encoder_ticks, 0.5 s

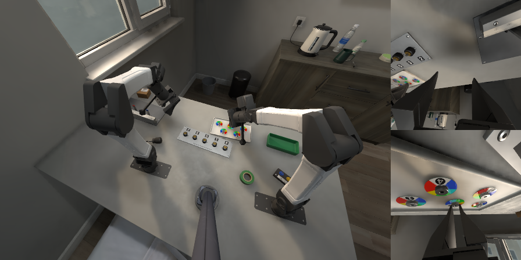R joints 35 17 115 9 89 -1, 420 -45 22, 51 38 -77, -59 81 1, 15. L joints -8 -6 113 55 74 -46, 350 324 107, 33 -24 -92, 64 77 3, 75. Camera -91 21 635, 55 17 -82, 29 -96 0
2447,2244,3351,2150,3062,2042,15,1953,1985,3334,2675,2885,1528,75

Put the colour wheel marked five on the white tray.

2447,2241,3344,2166,3062,2042,31,1953,1985,3334,2675,2885,1528,75
